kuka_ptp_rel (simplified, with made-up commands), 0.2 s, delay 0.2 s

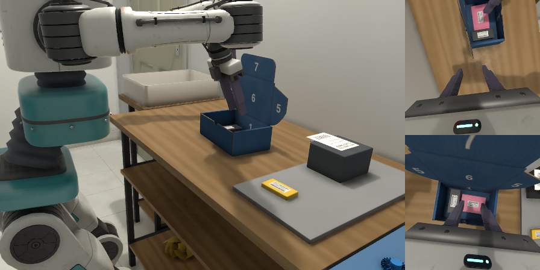R joints 94 16 -96 92 -108 80 78, 545 -22 902, 38 1 -93, 1 -100 -1, 50. L joints 85 21 -60 46 77 -102 -67, 624 197 955, 0 -20 -98, -100 1 -1, 60. Torso joints 321. Base. Camera -17 -884 1189, 43 83 -35, 89 -45 3

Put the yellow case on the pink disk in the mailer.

R: PTP_REL {A1 0.13, A2 6.83, A3 -0.03, A4 3.31, A5 -0.36, A6 1.98, A7 3.69}
R: GRIP(74.5)
